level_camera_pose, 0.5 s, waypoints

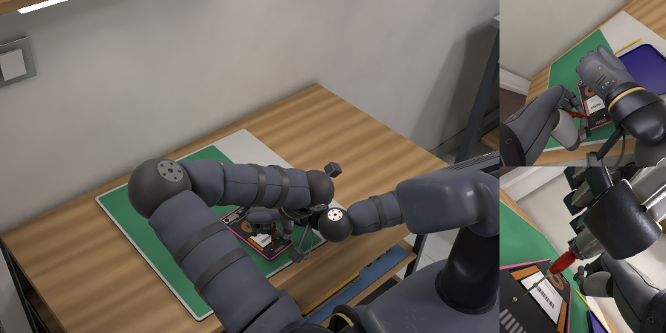R 26 960 978, -51 64 58, -65 -73 23, 0, tips 35 65 102, 20 42 63, 5 40 64, -10 38 59, -22 37 55. L 67 940 845, 3 100 -5, 79 -6 -61, 0, tips 18 -34 107, 19 -54 108, 6 -45 63, -10 -43 56, -22 -42 51. Base. Camera 1796, 2 66 75, 100 -2 0
R506740494449564558435427523000t500500500i500500500m500500500r500500500l500500500 L517735461503600495579494439000t500500500i500500500m500500500r500500500l500500500 B500500500

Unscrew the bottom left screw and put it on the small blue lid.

R506740494449563558435428522000t501501500i500500501 L517735462497600494487494401000t500495497i501506496l500500501 B500500499
